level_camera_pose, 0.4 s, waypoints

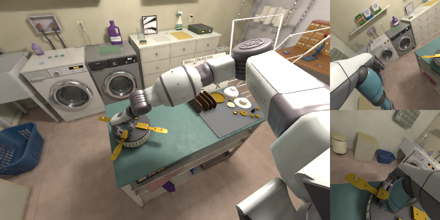R -220 574 375, 0 100 -5, -97 1 22, 32, tips 21 31 153, 30 83 155, 6 83 154. L -592 127 59, 0 100 0, 42 0 -91, 119, tips 21 14 152, 30 -130 154, 6 -130 154. Base. Head -25 46. Camera 685, 0 72 69, 100 0 0
R445644344500600495403501522032t500500500i500500500m500500500 L352532265500600500542500409119t500500500i500500500m500500500 B500500500 E500500

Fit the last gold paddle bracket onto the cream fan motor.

R445643344500600495403501523034t500499499i500502500m500502500
